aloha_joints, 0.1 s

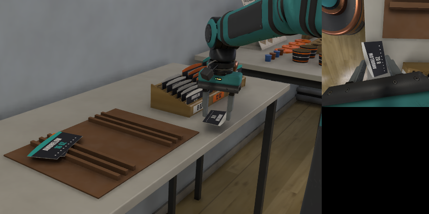R joints 47 -9 116 1 73 32, 400 -360 40, 1 1 -100, 98 19 1, 55. Camera 16 602 430, 48 -81 -34, -86 -51 2
[0.821, -0.153, 2.018, 0.014, 1.273, 0.558, 0.50]

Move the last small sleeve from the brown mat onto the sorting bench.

[0.912, -0.110, 2.005, 0.001, 1.247, 0.706, 0.43]
